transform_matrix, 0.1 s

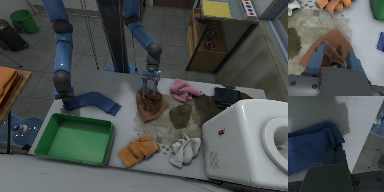R 549 -146 781, 18 -32 -93, 46 -81 37, 4. L 463 358 889, 71 0 -71, -12 -98 -12, 50. Base. Camera 824 366 1540, -45 -5 -89, -14 99 2
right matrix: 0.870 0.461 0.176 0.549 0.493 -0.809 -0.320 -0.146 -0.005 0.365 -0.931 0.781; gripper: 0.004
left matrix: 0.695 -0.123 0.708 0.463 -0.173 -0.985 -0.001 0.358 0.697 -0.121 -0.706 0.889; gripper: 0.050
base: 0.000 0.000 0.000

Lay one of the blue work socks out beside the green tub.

right matrix: 0.883 0.408 0.232 0.546 0.469 -0.762 -0.446 -0.140 -0.006 0.503 -0.864 0.784; gripper: 0.000
left matrix: 0.696 -0.123 0.708 0.463 -0.173 -0.985 -0.002 0.358 0.697 -0.121 -0.706 0.888
